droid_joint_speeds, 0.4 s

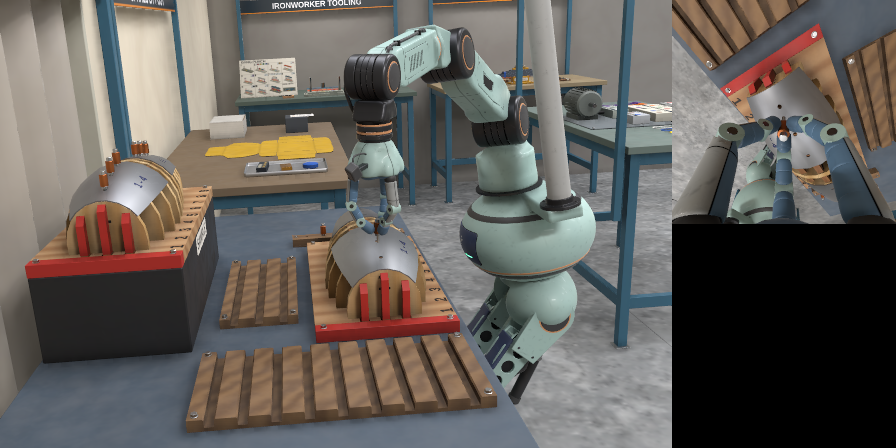R joints -57 51 43 -8 83 119, 357 551 176, 0 -2 -100, 49 -87 2, 9, tips 0 -13 146, 11 6 146, -10 6 146. Torso joints 262. Base. Camera 505 1695 517, -6 -96 -28, -100 8 -5

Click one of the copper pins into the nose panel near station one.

[-0.01, 0.07, -0.05, 0.00, -0.01, 0.01, 1.00, 0.000, 0.000, 0.000, 0.000, 0.000, 0.000, 0.000, 0.000, 0.000, 0.000, 0.000, 0.000, 0.000]
